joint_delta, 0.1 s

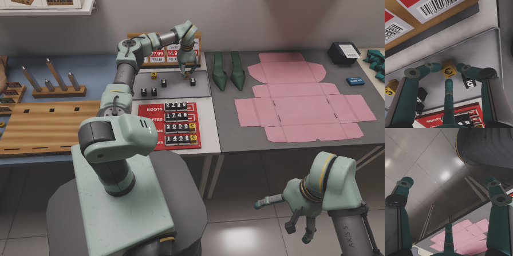R joints 106 41 -76 114 -120 135 116, 413 -184 255, 0 0 -100, 0 100 0, 142, tips 0 -82 147, 71 41 147, -71 41 147. L joints 77 72 -77 64 -128 107 -55, 450 630 42, -1 0 -100, 98 -21 -1, 35, tips 0 26 146, 23 -13 147, -22 -13 146. Torso joints 312. Base. Camera 76 -241 915, 25 50 -83, 92 -39 4

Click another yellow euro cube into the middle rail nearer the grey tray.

L485498504498509482510501t500500500i500500500m500500500 B500500500
